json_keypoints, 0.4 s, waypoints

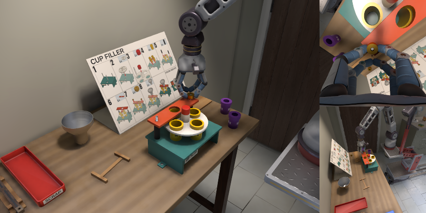R 736 138 164, 0 0 -100, 66 75 0, 18, tips 19 -17 146, 18 17 146, -18 6 142, -18 -6 142. Base. Camera 236 836 657, 57 -61 -55, -74 -68 -1
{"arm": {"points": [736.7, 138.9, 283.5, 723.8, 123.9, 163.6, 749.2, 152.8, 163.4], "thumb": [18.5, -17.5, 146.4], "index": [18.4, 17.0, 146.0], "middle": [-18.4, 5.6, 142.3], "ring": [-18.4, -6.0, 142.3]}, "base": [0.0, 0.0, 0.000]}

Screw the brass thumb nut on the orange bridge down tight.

{"arm": {"points": [721.2, 133.3, 283.5, 709.3, 133.8, 163.5, 732.6, 131.6, 163.5], "thumb": [18.9, -6.0, 142.4], "index": [18.4, 2.5, 140.6], "middle": [-18.4, 2.3, 140.9], "ring": [-18.4, -1.5, 140.3]}}
